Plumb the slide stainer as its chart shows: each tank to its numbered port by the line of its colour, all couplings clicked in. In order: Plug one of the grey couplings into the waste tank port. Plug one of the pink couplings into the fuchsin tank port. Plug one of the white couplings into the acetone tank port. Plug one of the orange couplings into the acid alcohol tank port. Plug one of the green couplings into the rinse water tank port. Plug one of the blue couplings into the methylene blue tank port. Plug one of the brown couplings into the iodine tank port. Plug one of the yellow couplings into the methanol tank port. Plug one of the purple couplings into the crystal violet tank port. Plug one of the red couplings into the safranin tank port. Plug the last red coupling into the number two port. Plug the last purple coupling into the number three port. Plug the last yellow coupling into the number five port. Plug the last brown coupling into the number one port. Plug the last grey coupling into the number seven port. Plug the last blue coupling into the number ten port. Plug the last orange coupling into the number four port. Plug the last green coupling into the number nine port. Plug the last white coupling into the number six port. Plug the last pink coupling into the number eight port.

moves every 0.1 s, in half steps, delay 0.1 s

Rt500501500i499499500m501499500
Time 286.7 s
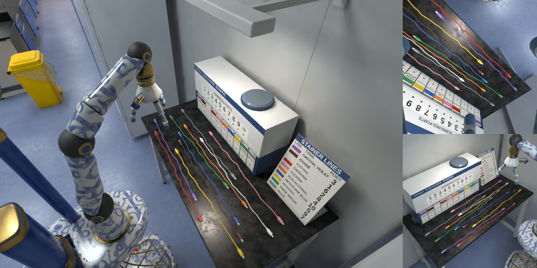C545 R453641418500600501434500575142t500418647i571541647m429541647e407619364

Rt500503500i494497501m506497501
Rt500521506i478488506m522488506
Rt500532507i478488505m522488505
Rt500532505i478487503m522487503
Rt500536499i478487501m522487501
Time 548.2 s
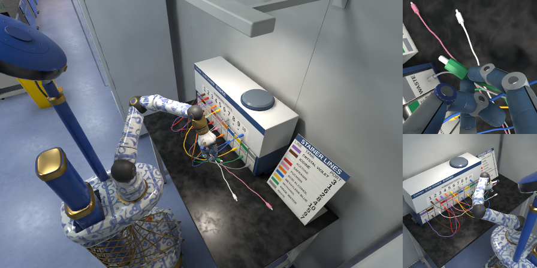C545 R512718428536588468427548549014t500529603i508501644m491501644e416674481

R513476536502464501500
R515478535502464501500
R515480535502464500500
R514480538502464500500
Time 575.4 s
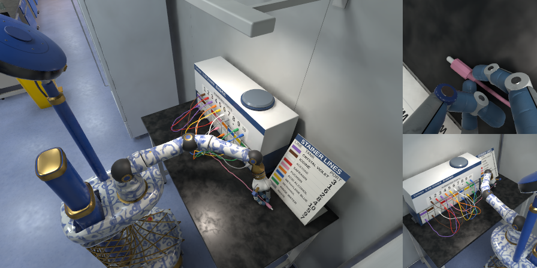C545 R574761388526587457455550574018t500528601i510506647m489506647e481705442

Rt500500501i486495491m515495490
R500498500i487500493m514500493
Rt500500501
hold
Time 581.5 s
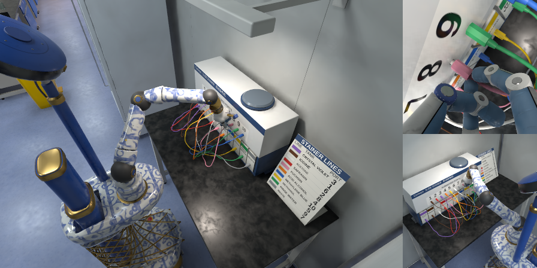C545 R533711478539590519420544460018t500528602i509508645m492508645e427658466

R521496511
R522496513
R518498512501500498500
hold
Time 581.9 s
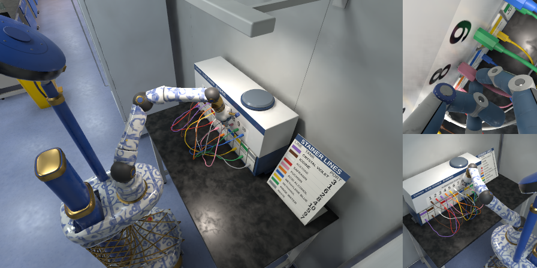C545 R534710479539590519419543460024t500528602i509513646m493514645e429659466

R505508505
R496514499t500500498
R493514498
R493510498t500500499i486493492m513492492
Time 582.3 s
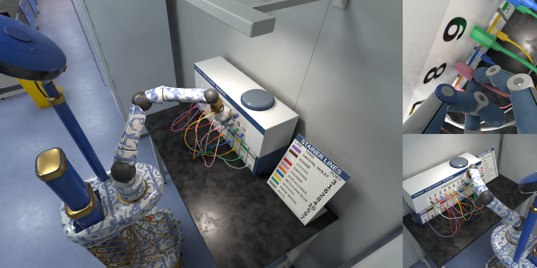C545 R533711479539590520420544460018t500528601i509508645m492509645e427658466

R495506497
hold
R500500500
hold
R502498501
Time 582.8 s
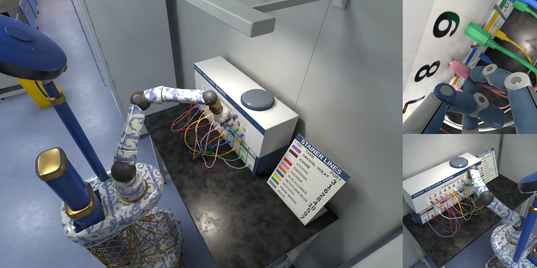C545 R532712478540589520420545460015t500528601i509504644m492505644e425657466

R505496503
R507494504
R512494507
R517494508
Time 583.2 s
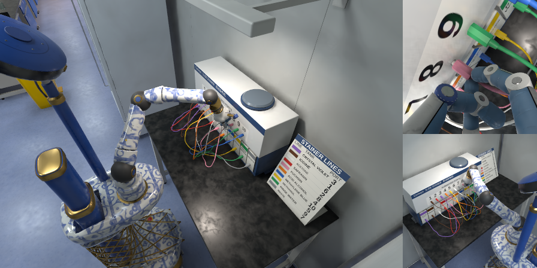C545 R533711479540590520420544460017t500528601i509506645m492508645e426658466

R519496510
R519498512
R522496513t500500501
R524496514
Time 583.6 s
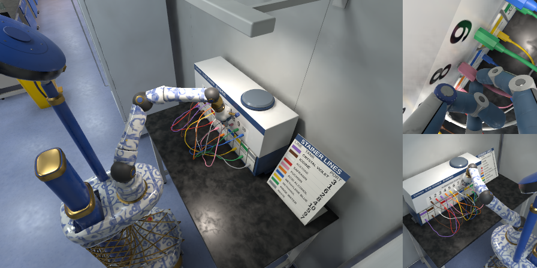C545 R534709479539590519419544460024t500528601i509513646m493514645e429658466

Rt500500501
Rt500500501
hold
hold
R504506501
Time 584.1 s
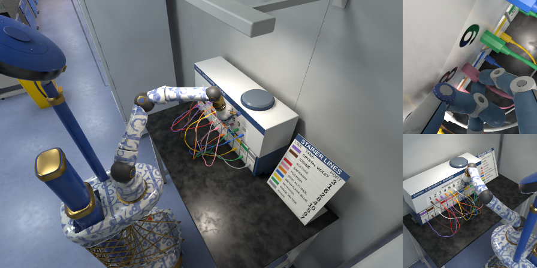C545 R536709480539590519419543460027t500528602i509516646m492517646e430659466

R495512497
R493512496
R493508496
hold
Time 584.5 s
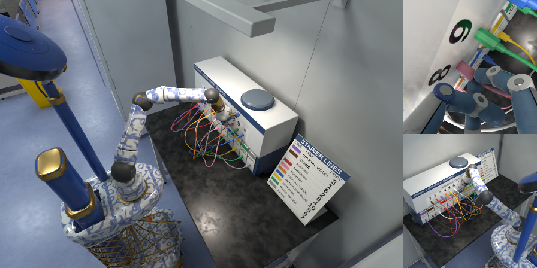C545 R534711479540590520420544460019t500528602i509509645m492509645e428658466

R500502500i487496493m513496493
Ri487497493
Rt500500499
Rt500500498i504502500m496502500
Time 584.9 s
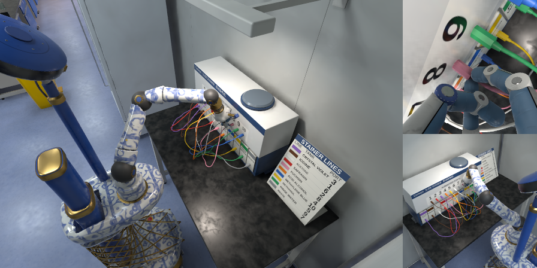C545 R534711479540590520420545460016t500528602i509506644m492507645e427658466

R500500500i507504500m493504500
Ri509505499m491505499
Rt500500501i506504500m495503500
Ri499500501m500499501
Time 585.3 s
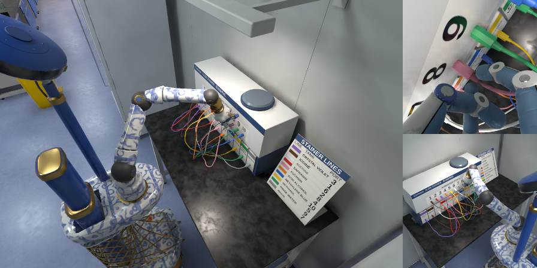C545 R533711479540589520420545460027t500528600i516509644m485510644e427658466

Rt500500502i496497502m503497502
Rm503496502
Ri497498501
Ri498499501
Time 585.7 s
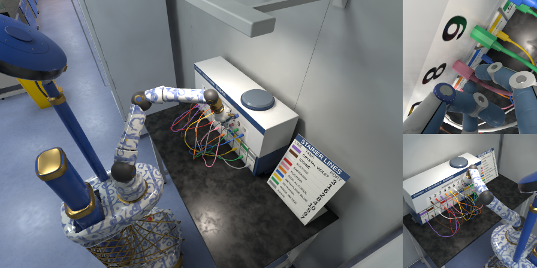C545 R533711479540589520420545460023t500528602i513508646m487508646e427658466

Rm501499500
hold
hold
hold
R493486496
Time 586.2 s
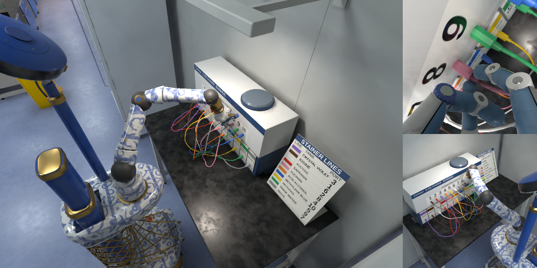C545 R533711479540589520420545460021t500528603i512507647m488507646e427658466

R482472488
R465468478
R452478467500500498500
R441500453501498498500e436470485
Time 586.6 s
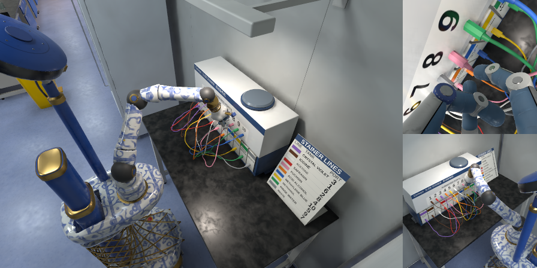C545 R528706475541589520420545460021t500528603i512507647m488507646e423654464

R432522445501498498500t500500499
R428534442501498498500
R428536442
R432534445500498498500
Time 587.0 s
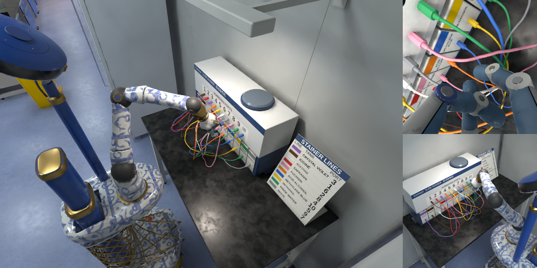C545 R513711463543587523422549460021t500528602i512507647m488507646e408647459

R440530451t500500501
R450528459500500500500
R461526467
R469522475
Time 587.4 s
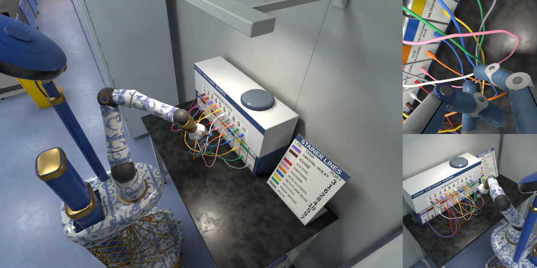C545 R501717453544586524424550460021t500528603i512507647m488507646e396643453

R477516483
R489510490t500500499
R497502497500498500500t500500498
R500500500t500500499
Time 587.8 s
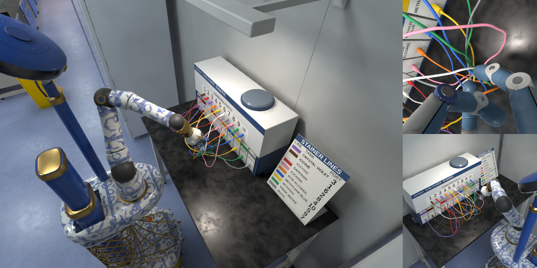C545 R497720450544587524424550459021t500528602i512507647m488507646e393643452

hold
Rt500500501
hold
hold
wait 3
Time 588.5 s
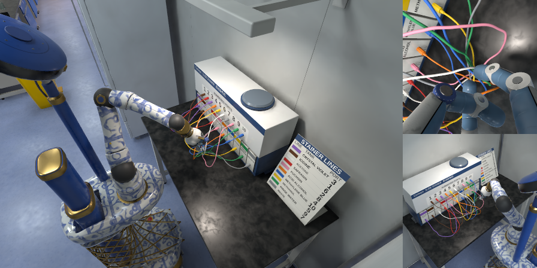C545 R497720450544586524424550459021t500528602i512507647m488507646e393643451

Rt500500499
hold
hold
hold
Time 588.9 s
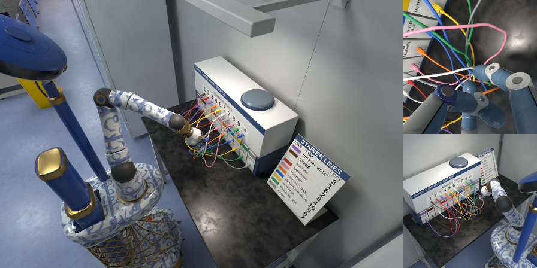C545 R497720450544586524424550459021t500528601i512507647m488507646e393643451

Rt500500501
hold
hold
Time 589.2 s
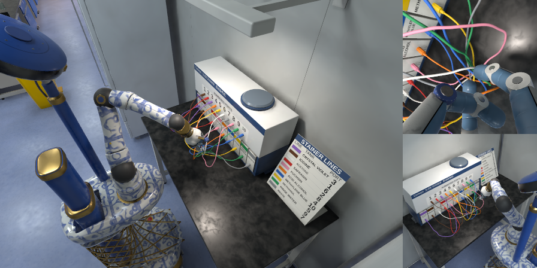C545 R497720450544586524424550459021t500528601i512507647m488507646e393643451

hold
hold
hold
Rt500500499
hold
hold
hold
Rt500500501
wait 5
Rt500500499
done
